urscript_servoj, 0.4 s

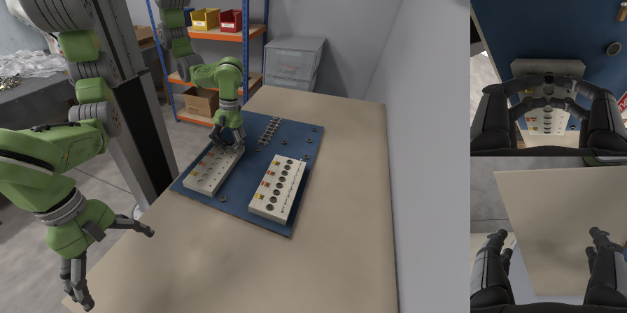R joints 47 -10 61 67 64 -143 -78, 403 -501 91, 18 0 -98, 0 100 0, 126, tips 18 -74 147, 18 74 147, -18 74 147, -18 -74 147. L joints -31 -23 66 66 142 130 -13, 404 -39 36, 0 -17 -98, 100 1 0, 13, tips 18 15 130, 18 -14 131, -18 -9 128, -18 9 128. Torso joints 688. Base. Camera 708 -557 516, -35 67 -66, 90 44 -3
servoj([0.8277, -0.1761, 1.0582, 1.1732, 1.1184, -2.4968, -1.3585]) # right
rq_move(0) # right
set_thumb([0.018, -0.074, 0.147]) # right
set_index([0.018, 0.074, 0.147]) # right
set_middle([-0.018, 0.074, 0.147]) # right
set_ring([-0.018, -0.074, 0.147]) # right
servoj([-0.5378, -0.4055, 1.1466, 1.1588, 2.4776, 2.2638, -0.2286]) # left
rq_move(228) # left
set_thumb([0.018, 0.015, 0.130]) # left
set_index([0.018, -0.014, 0.131]) # left
set_middle([-0.018, -0.009, 0.128]) # left
set_ring([-0.018, 0.009, 0.128]) # left
set_torso([0.688])
set_base([0.000, 0.000, 0.0000])

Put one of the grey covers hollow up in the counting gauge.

servoj([-0.5383, -0.4048, 1.1457, 1.1586, 2.4784, 2.2631, -0.2274]) # left
rq_move(225) # left
set_thumb([0.018, 0.016, 0.130]) # left
set_index([0.018, -0.015, 0.131]) # left
set_middle([-0.018, -0.010, 0.128]) # left
set_ring([-0.018, 0.010, 0.128]) # left
set_base([0.000, 0.000, -0.0002])
